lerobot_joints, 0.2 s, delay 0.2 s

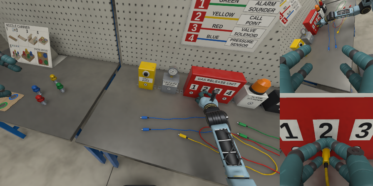R joints -4 17 3 102 -10 -33 119, 585 -377 929, 91 -24 -34, -25 -97 1, 0, tips 19 -4 131, 19 5 133, -19 11 130, -19 -13 131. L joints 18 57 36 112 -50 107 -145, 336 309 1280, 18 -87 -46, -93 0 -36, 51, tips 19 33 131, 19 -33 131, -19 -33 131, -19 33 131. Torso joints 759. Base. Head 0 48. Camera 126 2 1458, 67 0 -74, 0 -100 0
{"right_j1.pos": -3.5, "right_j2.pos": 17.4, "right_j3.pos": 3.2, "right_j4.pos": 101.7, "right_j5.pos": -9.6, "right_j6.pos": -32.6, "right_j7.pos": 118.7, "right_grip.pos": 0, "right_thumb_x.pos": 18.6, "right_thumb_y.pos": -4.4, "right_thumb_z.pos": 130.9, "right_index_x.pos": 18.6, "right_index_y.pos": 4.8, "right_index_z.pos": 133.0, "right_middle_x.pos": -18.6, "right_middle_y.pos": 11.3, "right_middle_z.pos": 130.2, "right_ring_x.pos": -18.6, "right_ring_y.pos": -13.0, "right_ring_z.pos": 130.6, "left_j1.pos": 18.0, "left_j2.pos": 57.1, "left_j3.pos": 36.4, "left_j4.pos": 111.7, "left_j5.pos": -50.2, "left_j6.pos": 107.4, "left_j7.pos": -145.2, "left_grip.pos": 45, "left_thumb_x.pos": 18.6, "left_thumb_y.pos": 33.5, "left_thumb_z.pos": 130.9, "left_index_x.pos": 18.6, "left_index_y.pos": -33.3, "left_index_z.pos": 131.1, "left_middle_x.pos": -18.6, "left_middle_y.pos": -33.3, "left_middle_z.pos": 131.1, "left_ring_x.pos": -18.6, "left_ring_y.pos": 33.3, "left_ring_z.pos": 131.1, "t1.pos": 758.7, "forward.pos": 0.0, "left.pos": 0.0, "turn_left.pos": 0.0, "pan.pos": -0.1, "tilt.pos": 48.0}

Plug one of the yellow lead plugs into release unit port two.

{"right_j1.pos": -2.0, "right_j2.pos": 17.4, "right_j3.pos": 3.1, "right_j4.pos": 99.8, "right_j5.pos": -9.6, "right_j6.pos": -31.6, "right_j7.pos": 118.6, "right_grip.pos": 0, "right_thumb_x.pos": 18.6, "right_thumb_y.pos": 18.8, "right_thumb_z.pos": 116.1, "right_index_x.pos": 18.6, "right_index_y.pos": -32.7, "right_index_z.pos": 105.2, "right_middle_x.pos": -18.6, "right_middle_y.pos": -20.9, "right_middle_z.pos": 110.5, "right_ring_x.pos": -18.6, "right_ring_y.pos": 20.2, "right_ring_z.pos": 110.2, "left_j1.pos": 18.2, "left_j2.pos": 57.2, "left_j3.pos": 35.9, "left_j4.pos": 111.4, "left_j5.pos": -50.4, "left_j6.pos": 107.2, "left_j7.pos": -145.4, "left_grip.pos": 46, "left_thumb_x.pos": 18.6, "left_thumb_y.pos": 33.7, "left_thumb_z.pos": 131.0, "left_index_x.pos": 18.6, "left_index_y.pos": -33.7, "left_index_z.pos": 131.1, "left_middle_x.pos": -18.6, "left_middle_y.pos": -33.7, "left_middle_z.pos": 131.1, "left_ring_x.pos": -18.6, "left_ring_y.pos": 33.7, "left_ring_z.pos": 131.1, "t1.pos": 758.8, "forward.pos": 0.0, "left.pos": 0.0, "turn_left.pos": 0.0, "pan.pos": 0.0, "tilt.pos": 48.0}
